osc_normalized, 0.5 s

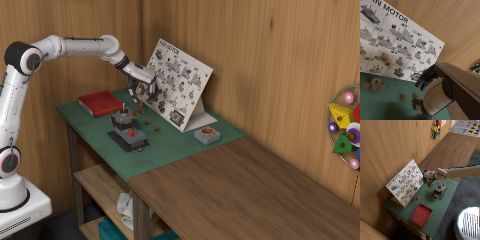R 744 27 133, 4 -2 -100, 82 -57 4, 36, tips 21 38 176, 34 95 178, 8 95 177, -14 57 90, -31 56 82. Camera -600 -1577 1217, 61 62 -49, 72 -69 2

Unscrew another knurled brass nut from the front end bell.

[-0.336, -0.182, 0.190, -0.003, 0.003, 0.529, 0.48, 0.000, 0.000, 0.000, 0.000, 0.000, 0.000, 0.000, 0.000, 0.000, -0.001, -0.004, 0.006, 0.003, -0.009, 0.018]
